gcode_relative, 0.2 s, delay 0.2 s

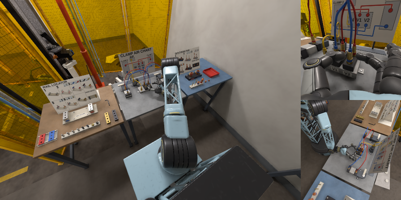R 821 -300 91, 96 28 0, 28 -96 -1, 29, tips 0 -28 158, 30 108 169, 0 24 160, -30 109 169. Camera 8 166 930, 56 -31 -77, -49 -87 0

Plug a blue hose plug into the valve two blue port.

G91 G1 X-24.4 Y-7.0 Z12.5 A-0.3 B7.7 C-2.1 S32.7
M100 (index) 0.0 1.0 -1.1
M100 (ring) 0.0 1.6 -1.2
